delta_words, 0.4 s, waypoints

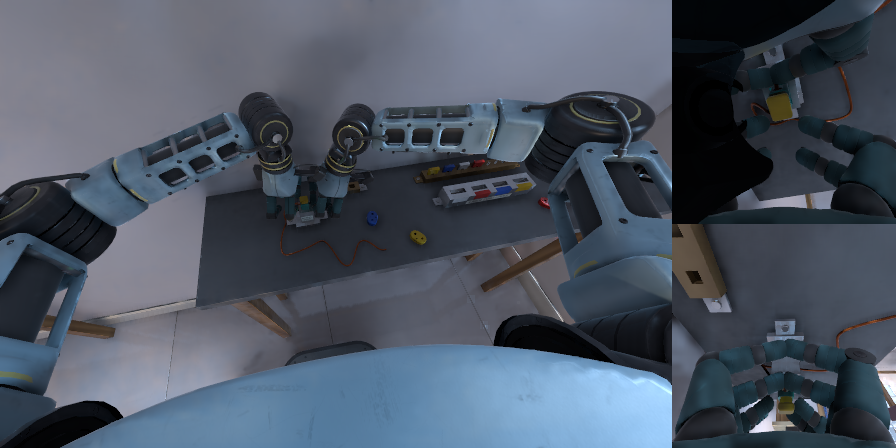R -41 469 340, -34 94 -7, 20 0 -98, 0, tips 19 -3 108, 19 5 110, -19 5 108, -19 -5 108. L -110 451 331, 0 100 0, -6 0 -100, 24, tips 19 20 109, 19 -20 109, -19 -20 109, -19 20 109. Base. Head -10 58. Camera 1358, 0 85 53, 100 0 0

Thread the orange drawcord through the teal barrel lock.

R right 16 up 1 away 1 tipright 1t500516484i500476470m500478474r500522473 L left 4 up 3 open 1t500500500i500500500m500500500 B500500500 E501500
